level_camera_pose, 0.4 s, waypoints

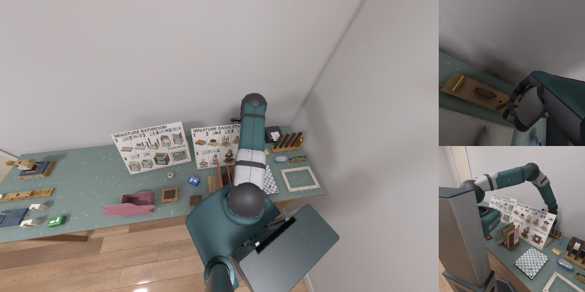R 162 881 731, -5 94 -33, 15 34 93, 0, tips 18 36 106, 19 55 107, 6 44 65. Base. Head -32 56. Camera 948, 0 83 56, 100 0 0
R541720433495594467515534593000t500500500i500500500m500500500 B500500500 E500500

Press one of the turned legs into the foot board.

R541717433494594467515534593000t501507497i501494497m500501499
